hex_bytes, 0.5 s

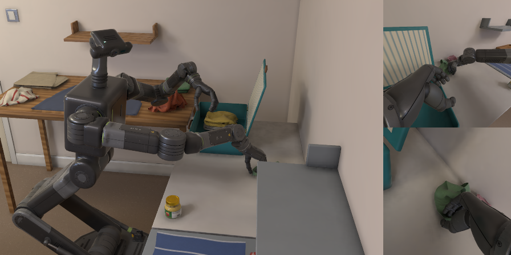R 264 936 1500, 0 100 0, 99 0 17, 15, tips 15 31 125, 21 60 126, 4 62 125, -12 62 122, -27 63 109. L 54 730 1691, -9 77 -63, -95 12 28, 45, tips 15 -17 124, 21 -77 125, 4 -77 125, -13 -77 122, -28 -79 109. Base. Camera 951, 0 44 90, 100 0 0

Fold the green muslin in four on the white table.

7FD8067FE800800800FFF80185C7F98007888018007957FF80078D8027F877380280080080080080080088B800800800800800800800800800800800800800800800800800800
